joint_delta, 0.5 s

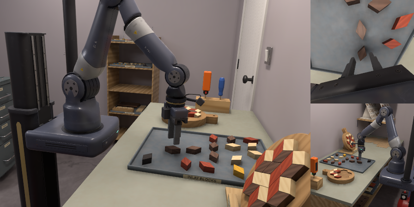R joints 10 31 103 1 47 -38, 438 -63 61, 0 1 -100, 47 -88 -1, 44. Torso joints 515. Base. Camera 513 -855 404, -17 95 -27, 98 19 4

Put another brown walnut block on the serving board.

R502508500501491504500 B500500500
